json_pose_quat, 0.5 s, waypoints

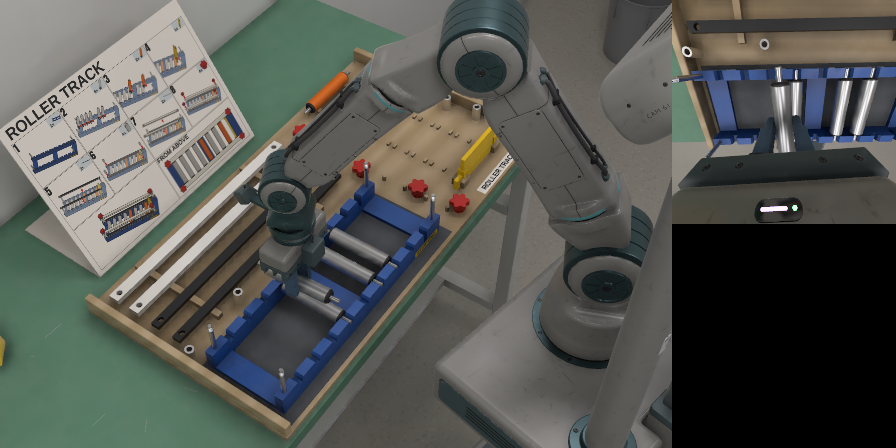R 411 265 940, 0 -1 -100, 26 -96 1, 24. Base. Camera -303 790 2088, 50 -42 -76, -68 -73 -4
{"arm": {"position": [0.411, 0.265, 0.940], "rotation": [0.003, 0.991, 0.134, 0.001], "gripper": 0.024}, "base": [0.000, 0.000, 0.000]}

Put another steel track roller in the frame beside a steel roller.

{"arm": {"position": [0.402, 0.284, 0.900], "rotation": [0.002, 0.995, 0.100, 0.001], "gripper": 0.000}}
